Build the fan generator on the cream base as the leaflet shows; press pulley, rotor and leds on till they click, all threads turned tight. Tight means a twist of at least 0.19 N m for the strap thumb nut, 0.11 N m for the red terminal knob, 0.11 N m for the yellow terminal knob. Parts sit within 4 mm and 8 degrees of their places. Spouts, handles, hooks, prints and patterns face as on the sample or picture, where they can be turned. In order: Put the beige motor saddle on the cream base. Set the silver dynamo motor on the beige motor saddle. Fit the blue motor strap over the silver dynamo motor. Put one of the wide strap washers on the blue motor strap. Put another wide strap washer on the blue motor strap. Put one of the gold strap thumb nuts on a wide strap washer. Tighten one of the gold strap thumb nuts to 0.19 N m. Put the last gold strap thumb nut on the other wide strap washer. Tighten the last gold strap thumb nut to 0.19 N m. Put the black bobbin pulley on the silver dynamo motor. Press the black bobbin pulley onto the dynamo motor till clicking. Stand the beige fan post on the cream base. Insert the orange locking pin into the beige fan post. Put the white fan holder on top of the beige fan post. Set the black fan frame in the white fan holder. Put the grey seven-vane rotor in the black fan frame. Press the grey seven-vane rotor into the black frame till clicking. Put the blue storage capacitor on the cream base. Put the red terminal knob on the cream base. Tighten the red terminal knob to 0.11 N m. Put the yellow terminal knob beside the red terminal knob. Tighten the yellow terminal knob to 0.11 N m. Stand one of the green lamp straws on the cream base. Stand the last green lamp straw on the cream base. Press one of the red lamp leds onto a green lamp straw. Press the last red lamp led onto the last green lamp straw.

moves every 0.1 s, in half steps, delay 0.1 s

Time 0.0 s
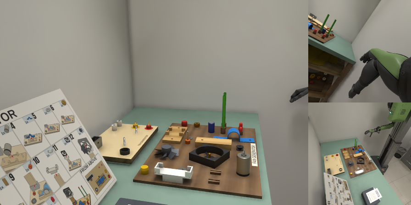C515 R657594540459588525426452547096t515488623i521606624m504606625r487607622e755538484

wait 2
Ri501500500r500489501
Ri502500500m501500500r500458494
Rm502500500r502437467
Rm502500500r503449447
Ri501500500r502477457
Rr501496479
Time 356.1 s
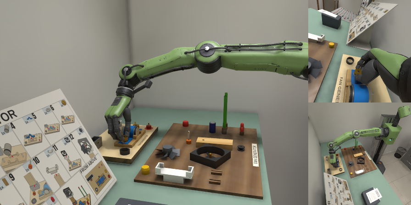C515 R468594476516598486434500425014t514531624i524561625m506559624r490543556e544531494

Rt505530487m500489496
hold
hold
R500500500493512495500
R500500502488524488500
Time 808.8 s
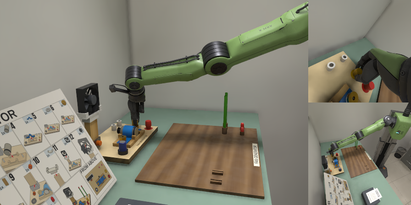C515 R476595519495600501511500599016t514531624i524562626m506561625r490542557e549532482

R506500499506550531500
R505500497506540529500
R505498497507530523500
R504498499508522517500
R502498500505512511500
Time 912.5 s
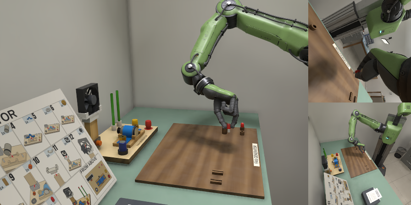C515 R553581463495577436593480469000t516537625i516559625m507545563r490543555e572500534

R467492520471528502500
R467490520469526502500
R465490519469526504500
R461492521469524506500
R455492520471524508500
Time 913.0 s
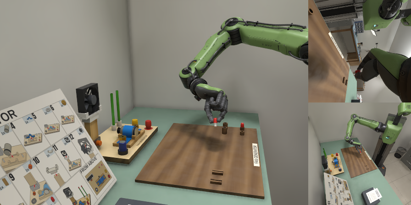C515 R542577468474555420583471453000t516537625i516559625m507545563r490543555e583518549

R445490519476526513500
R437490517483528518500
R432490511495528523500
R431494500505530523500
R437500489513530520500
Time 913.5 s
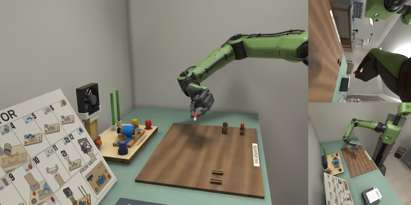C515 R527574472451540423576476439000t516537625i516559625m507545563r490543555e588528553

R444504480518530519500
R453508475520530517500
R461508474520532515500t503516494i502483493
R469508477518534515500
R476506481516534514500
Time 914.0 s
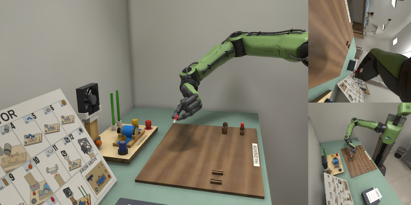C515 R513576468426541447558498418000t516536625i516559625m507545563r490543555e586524552

R484508486514534514500
R487506490514534514500
R490500497514536514500
R495496503512536514500
R503494508512536512500
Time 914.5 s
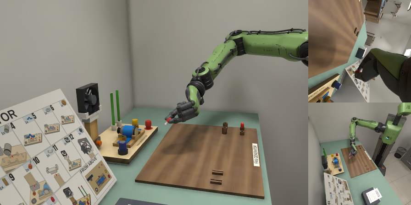C515 R508576467409536478529515406001t517536625i516558625m507545563r490543555e586525552

R506490515512536512500
R507484521512536512500
R508480527508538513500
R505476535504538513500
R500474540500538512500
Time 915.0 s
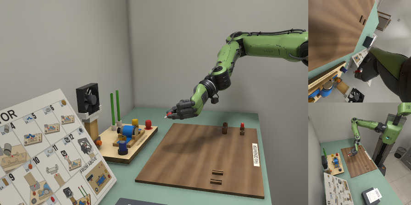C515 R510572474404525514492525404001t517536625i516558625m507545563r490543555e588529553

R490472543492536511500
R478472541486536510500t501517494i503485494e516564502
R468474540481532509500e509564495
R461476535477530509500
R457476530473528508500
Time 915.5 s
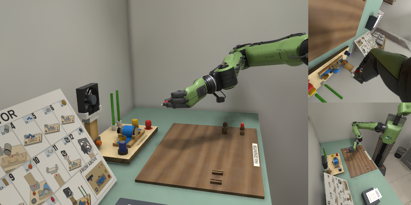C515 R505565485410521538464513408001t516536625i517558625m507545563r490543555e591544553

R460482525471526508500
R461482519469524506500
R461484517469524504500
R464484515469526502500
R468486512470526500500
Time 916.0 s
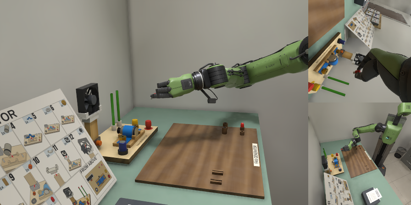C515 R496562492419529551444488418001t516536625i517558625m507545563r490543555e590565543

R468484510472526498500
R468484512473526494500
R468486512473528492500
R468486514473528490500
R468486514475528488500
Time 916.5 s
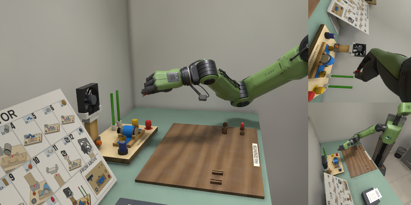C515 R487559495437550559424472442001t516536625i517558625m507545563r490543555e581576526

R468486516476526484500
R468486516476526483500
R468486516478524481500
R468486516479524479500
R464484515477522477500
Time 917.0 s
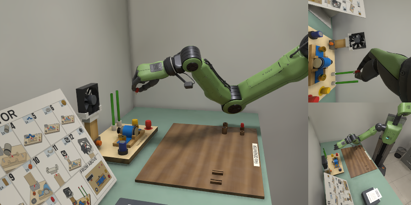C515 R480557498458568559410475465001t516536625i517558625m507545563r490543555e568573510

R459484516477522477500
R455482520477520477500
R448480525477518477500
R441478530475516478500
R438488536478512485500
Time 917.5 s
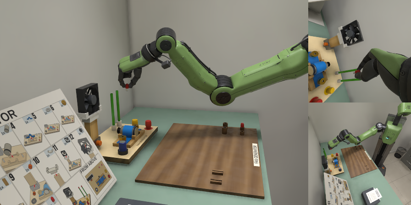C515 R469553503485587548402490486001t516536625i517558625m507545563r490543555e554555498

R440500540483508492500
R448516541488506498500
R460522541492506501500
R476518527
hold
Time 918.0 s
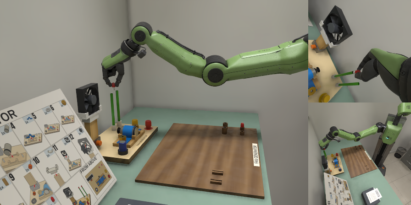C515 R457556512494593536400496494001t516536625i517558625m507545563r490543555e550541496

hold
hold
hold
R498504500502498498500
R496506499503494496500
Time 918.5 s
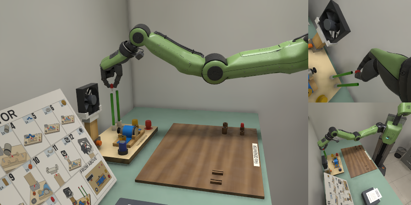C515 R456556513493593537400495493001t516536625i517558625m507545563r490543555e550541496

R494506497503492494500
R496504499503494496500
R498502500502496498500
R500502500
hold
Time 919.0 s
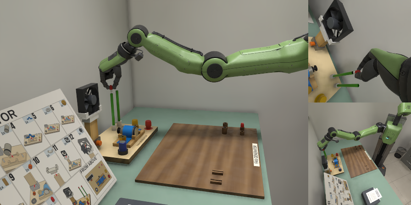C515 R455557513494592538401498488001t516536625i517558625m507545563r490543555e549539496

hold
R500502498504498503500
R500504498506498503500
R500506498
R500506500
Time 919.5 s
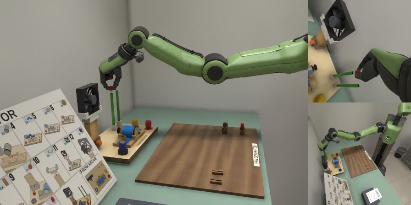C515 R455558513492591540401497487001t516536625i517558625m507545563r490543555e550542496

R500508500
R500506500
hold
hold
hold
R500506502
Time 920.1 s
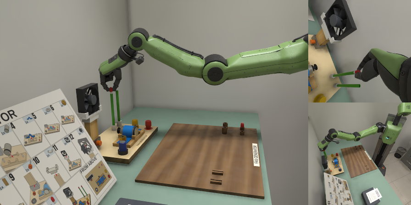C515 R455559513492591541401497487001t516536625i517558625m507545563r490543555e550542496

R500510502
R500512502
R500510502500500500500
R500512500
R500514500
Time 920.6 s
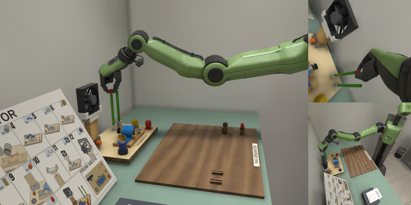C515 R455561513492591541401497488000t515536625i517558625m507545563r490543555e550543496

R500518500500502498500
R500520500
R500520500
R498522502
hold
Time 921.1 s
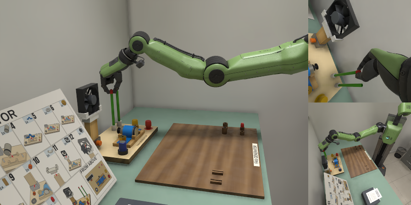C515 R456562513492591541401496489000t514537624i517558625m507545563r490543555e550544496

hold
Rt505517494i502484494
hold
hold
R498514500500500498500
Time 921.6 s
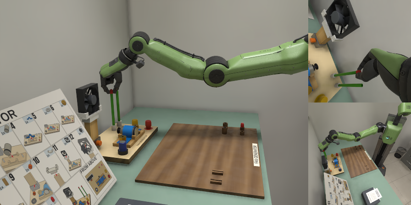C515 R456562513492591541401496489000t514537624i516558625m507545562r490543555e550544496

R498510500500500500500
R498504500
R500498500
R500492500
R498490500
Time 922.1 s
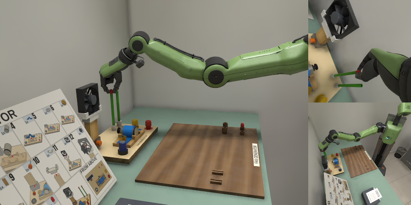C515 R455561513492591541401497489000t516536625i516559625m507545562r490543555e550544496

hold
R502492498
R502494498
hold
hold
R502500500
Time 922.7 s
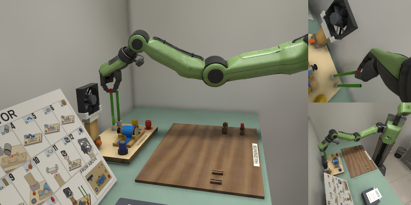C515 R455561513492591541401496488000t516536625i516559625m507545562r490543555e550544496

R502504500
R502508500
R500510500
hold
hold
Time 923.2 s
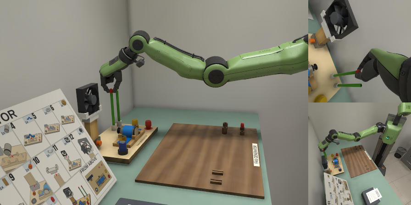C515 R455561513492591541401496489000t516536624i516559625m507545562r490543555e550544496

hold
hold
R502508498
R502512498
R502510498500500500500
hold
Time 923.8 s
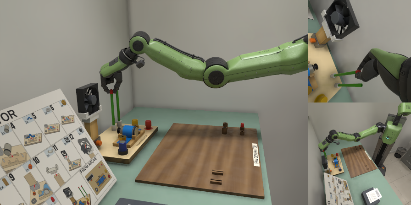C515 R456562513492591541401496489000t516537624i516559625m507545562r490543555e551545496

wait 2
R500506500t501508497i501492497
R500504500500500500500t500499500i500499500
R500502500t500498500i500501500
Rt500498500i499503500
Rt501497500i500504500
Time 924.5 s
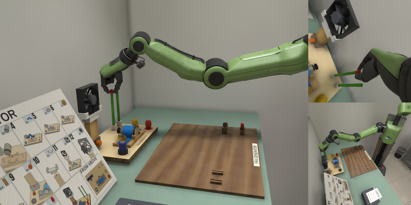C515 R456562513491591542401496489004t515534625i515561625m507545562r490543555e551546497

Rt500492500i499507500m500500502r500499503
Rt500493500i500505500m500497504r500499505
Rm500500506r500499505
Rm500500504r500499505
Rm500501507r500499505
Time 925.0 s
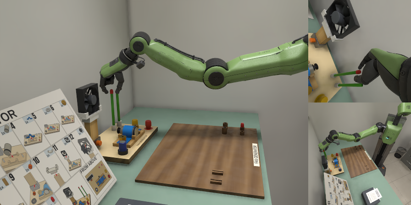C515 R456562513492591542401496489014t515527624i515567625m507544568r490542561e551546497

Rr500499504
Rm500500505r500499503
Rr500499502
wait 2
R500494500e500494500
R500482500e500482500
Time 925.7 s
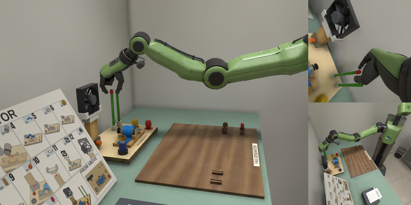C515 R456562513492591542401496489014t515526624i515567625m507544574r490540566e551546496

R500466500e500466500
R500452498e500456500
R500444498e498448500
R500446498e498450500
R500450500e500452500
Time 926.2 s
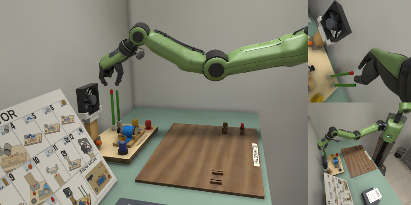C515 R456551513491591541401495489014t515526624i515567625m507544574r490540566e551534496

R500452500e500452500
R500452500e500452500
R500452500e500452500
R500452500e500454500
R500452500e500454500
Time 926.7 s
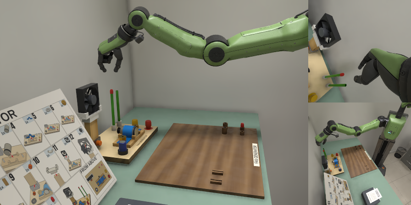C515 R456539513491591541401496489014t515526624i515567625m507544574r490540566e551522496

R500456500e500456500
R500456498e500456500
R500456498e500456500
R500462498e502458500
R500474500e502470500
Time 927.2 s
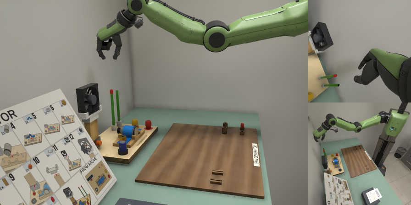C515 R456526513491591542401496489014t515526624i515567625m507544574r490540566e551510496

hold
hold
hold
hold
hold
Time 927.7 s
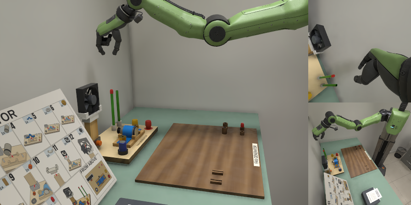C515 R456525513492591542401496489014t515526624i515567625m507544574r490540566e551509496

R524514485507498493500t500497500i500503500
R551534471512494486500
R573552458519490482500
R585554453520488485500
R594558451520484487500
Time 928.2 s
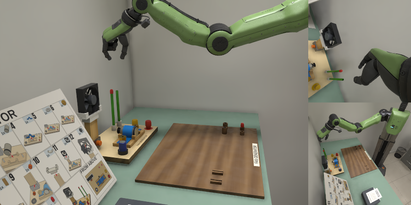C515 R466532507497587550401505484018t515524625i515570625m507544574r490540566e556524498

R598560451521482491500
R598560451521478497500
R598560451518474501500
R598560451516470502500
R600560451514468504500
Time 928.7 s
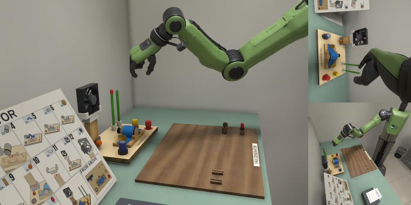C515 R491547495488577563406513467018t515524625i515570625m507544574r490540566e573546504

R602558452509466505500
R601558454505466505500
R599558453501468504500
R597556453498468502500
R597554453494472499500
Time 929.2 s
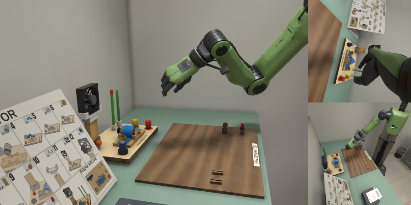C515 R518562482464571560421511440018t515524625i515570625m507544574r490540566e597559513

R599554453490474497500
R597554453487478494500
R597554453485482492500
R595554455481486489500
R595552455480492487500
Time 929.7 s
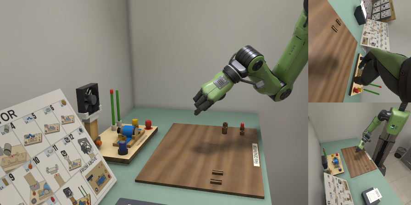C515 R540575471457578546433507426018t515524625i515570625m507544574r490540566e623566515

R593550457478496485500
R588546460476500484500
R573540466480504485500
R558530474484504488500
R533516482491502493500
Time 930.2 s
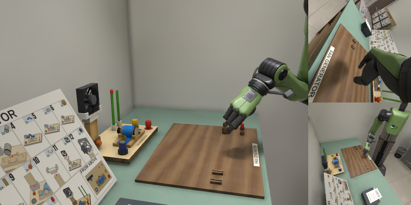C515 R563587461468590528434500425018t515524625i515570625m507544574r490540566e646568508

R513506492
hold
hold
R500500500 B500500499
B500500492
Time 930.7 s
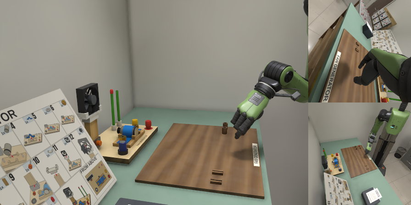C515 R564588460469591527434500425018t515524625i515570625m507544574r490540566e648568507

B500500479
R500500502 B500500463
B500500450
B500500438
B500500430
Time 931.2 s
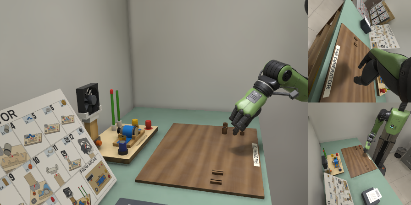C515 R566588471473591531426500433018t515524625i515570625m507544574r490540566e656568509

B500500425
B500500424
B500500426
B500500431
B500500440
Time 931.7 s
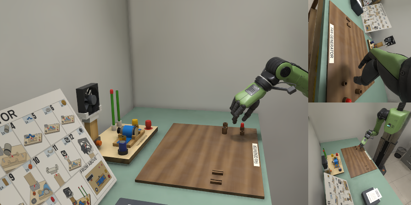C515 R575588497481591537411500455018t515524625i515570625m507544574r490540566e672568510

B500500451
B500500464
B500500479
hold
R498500498
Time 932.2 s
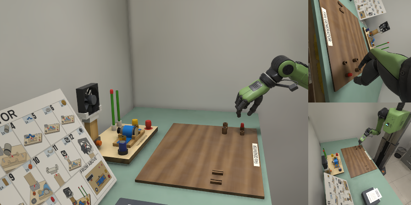C515 R583588509487591539405500468018t515524625i515570625m507544574r490540566e679568509

hold
hold
hold
hold
R498500500
hold
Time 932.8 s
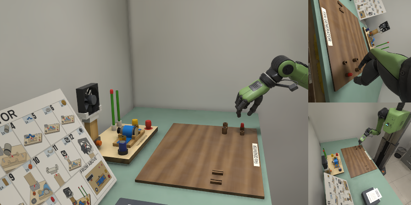C515 R582588509487591539406500467018t515524625i515570625m507544574r490540566e678569508

hold
hold
R499516504
R499534506
R499544508
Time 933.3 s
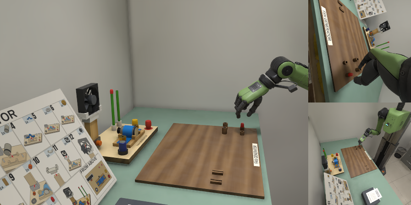C515 R582592510487591539405500467018t515524625i515570625m507544574r490540566e680568509

R497540506
R497532504
R500524502
R500512502
R500504500500500500500
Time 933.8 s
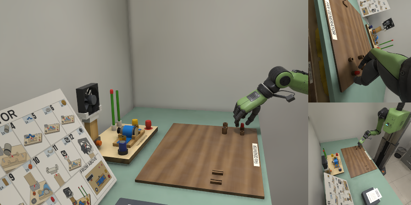C515 R582599511487591539406500467018t515524625i515570625m507544574r490540566e681567509

hold
Rt500505500i500497500
Rt500506500i500496500
Rt500506500
Rt500505500i500496500
Rt500504500i500496500
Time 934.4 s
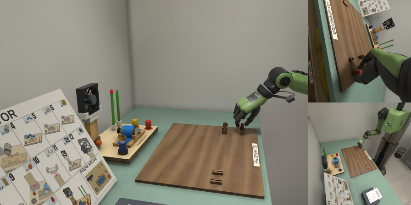C515 R582599511487591539406500467011t515529625i516566625m507544574r490540566e681567509

Rt500505500i500496500
Rt500505500i500496500
Rt500505500i500496500
Rt500505500i500496500
Rt500500499
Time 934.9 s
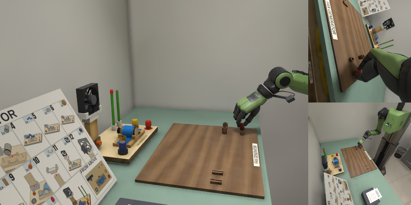C515 R582599511487591539406500467002t515535625i516561625m507544574r490540566e681567509

Rt501507497i501494498m500500499r500500499
Rt501514495i502489496m500500497r500500497
Rt502519494i503484494
Rm500500497r500500497
Rm500500497r500500497
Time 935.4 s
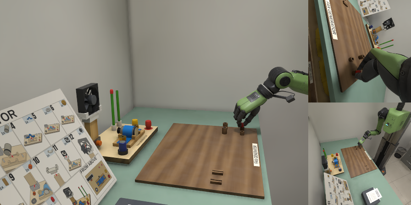C515 R582599511487591538406500467000t515537624i516559625m507544571r490540563e681567509

Rm500500497
Rm500500497r500500497
R500498500
R500490500m500500497r500501497
R500482500
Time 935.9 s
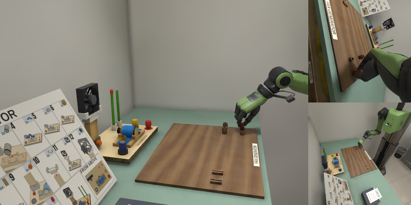C515 R582598511487591539406500467000t515537624i516560625m507544567r490541559e681567509

R500480500500502500500t502516494m500500497r500501498
R500482500
R500488500m500501498r500501499
hold
hold
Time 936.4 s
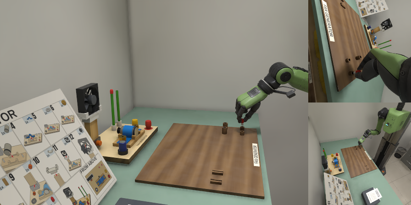C515 R582595511487591539405500468000t515537624i516560625m507545563r490542557e680568510

Rm500500499r500501499
R500496498
R500482498
R500466500
R500460500502502500500
R500462500
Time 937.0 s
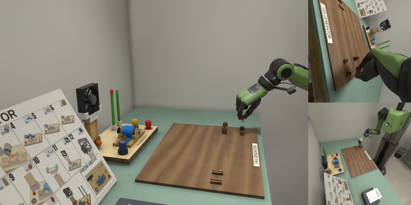C515 R582589511487591539405500469000t515537624i516560625m507545563r490543556e678568511

R500476500
hold
hold
hold
B500500503
B500500514
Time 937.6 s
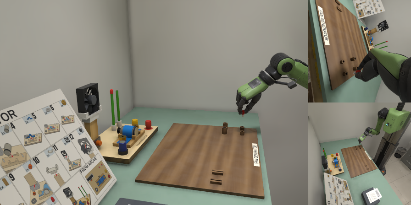C515 R582586510487591540405500468000t515537624i516560625m507545563r490543556e677569511

B500500530
R498500498 B500500546
B500500558
B500500568
B500500574
